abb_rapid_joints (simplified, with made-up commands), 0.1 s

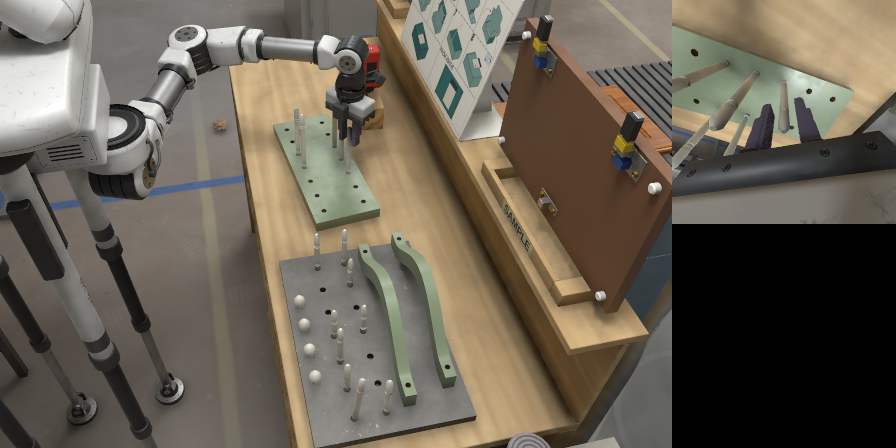R joints -70 98 86 96 82 93 114, 732 188 143, 0 0 -100, 62 -78 0, 28. Torso joints 631. Camera 448 -966 1079, 15 68 -72, 98 -21 0
MoveAbsJ [-69.5,97.7,85.9,96.5,81.9,93.4,114.1], v10, fine, tool0;
g_MoveTo 27.7;
Set_torso [630.6];

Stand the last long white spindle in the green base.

MoveAbsJ [-69.5,98.1,85.4,96.3,81.4,93.9,114.2], v20, fine, tool0;
